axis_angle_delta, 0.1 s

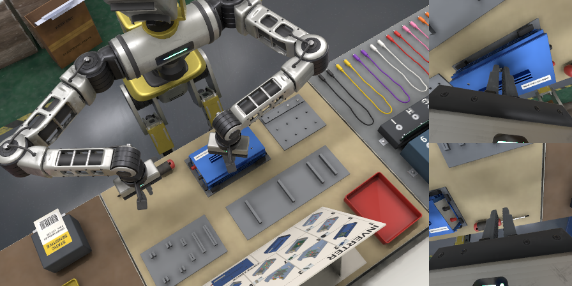R 368 -250 120, 0 0 -100, 5 -100 0, 11. L 379 12 72, -1 0 -100, -61 -79 1, 8. Base. Camera 835 -209 1155, -43 17 -89, 48 87 -7

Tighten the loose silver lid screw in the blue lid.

right position: 0.0 0.0 0.0
left position: 0.2 0.1 0.0; rotation: -0.34 -0.74 0.58 0.9; gripper: 2.3
base: 0.0 0.0 0.0
